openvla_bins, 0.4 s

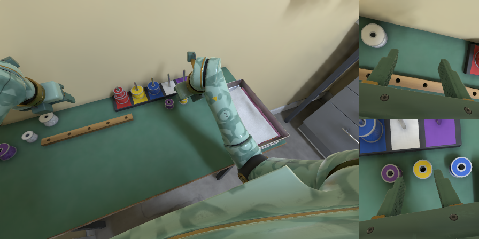R 21 -94 601, -23 10 97, 88 -40 26, 45. L -388 -54 515, -16 7 98, 94 -29 18, 63. Base. Head -20 57. Camera 523, 0 -54 -84

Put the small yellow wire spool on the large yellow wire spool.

132 129 130 128 129 129 104 128 128 128 128 128 128 146 128 128 128 128 128
